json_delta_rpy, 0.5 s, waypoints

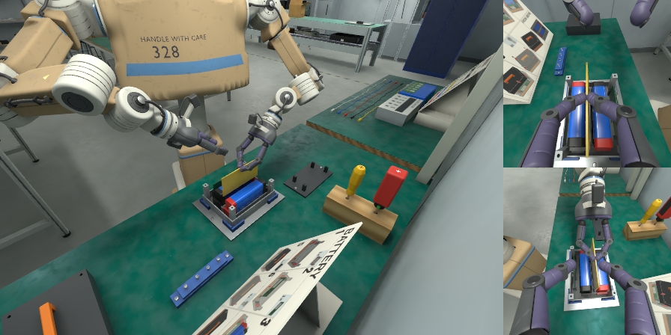R 351 -3 242, -19 74 -64, 97 26 0, 35, tips 0 -26 146, 0 26 147. L 358 63 157, 29 -71 -64, -93 -37 -2, 0, tips 0 7 145, 0 -7 146. Base. Camera 845 -132 578, -70 33 -63, 41 91 2

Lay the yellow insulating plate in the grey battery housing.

{"right": {"position": {"x": 0.3, "y": -0.3, "z": -0.1}, "rotation": {"roll": -0.4, "pitch": 0.1, "yaw": 0.2}, "grip": 0.28, "thumb": {"thumb_x": 0.0, "thumb_y": 0.1, "thumb_z": 0.0}, "index": {"index_x": 0.0, "index_y": 0.1, "index_z": 0.0}}, "left": {"position": {"x": -0.1, "y": 0.5, "z": -39.6}, "rotation": {"roll": 0.1, "pitch": 0.0, "yaw": 0.1}, "thumb": {"thumb_x": 0.0, "thumb_y": -12.1, "thumb_z": -6.2}, "index": {"index_x": 0.0, "index_y": 17.4, "index_z": -9.1}}, "base": {"forward": 0.0, "left": 0.1, "turn_left": 0.0}}
